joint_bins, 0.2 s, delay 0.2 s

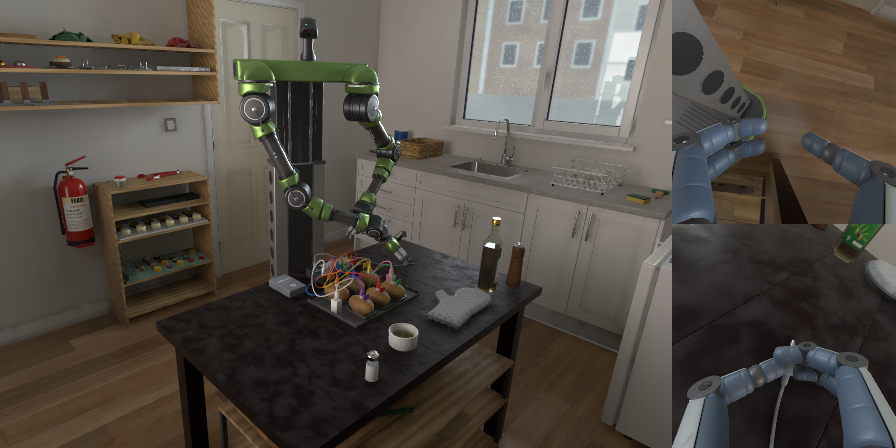R joints -65 19 57 37 -46 46, 339 362 774, 51 55 -66, 86 -38 34, 0, tips 0 -5 126, 12 -1 126, -12 14 131. L joints -55 -60 111 17 -103 -23, -98 299 762, -50 -16 -85, -45 89 10, 34, tips 0 26 129, 12 -25 131, -12 -25 130. Torso joints 667. Base. Camera 1840 -630 1549, -87 37 -32, 39 92 2

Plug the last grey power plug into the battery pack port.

131 118 167 122 104 153 0 128 123 132 128 131 131 128 132 131 128 128 128 128 128 128 68 128 128 128 128 128 128 128 128 128 128 128 128 128
